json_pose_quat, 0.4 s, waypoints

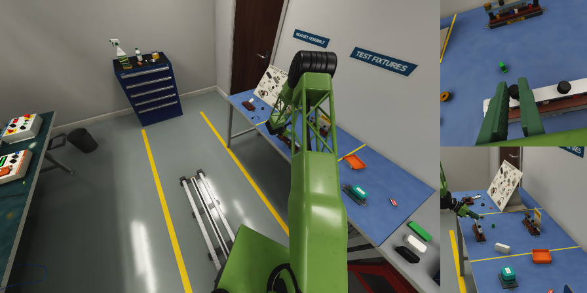R 986 131 94, 67 -48 -56, -58 -81 1, 15. Base. Camera 9 230 892, 58 29 -76, 45 -89 0
{"arm": {"position": [0.986, 0.131, 0.094], "rotation": [0.146, 0.842, -0.269, 0.444], "gripper": 0.015}, "base": [0.000, 0.000, 0.000]}

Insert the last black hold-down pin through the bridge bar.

{"arm": {"position": [0.986, 0.132, 0.083], "gripper": 0.000}}
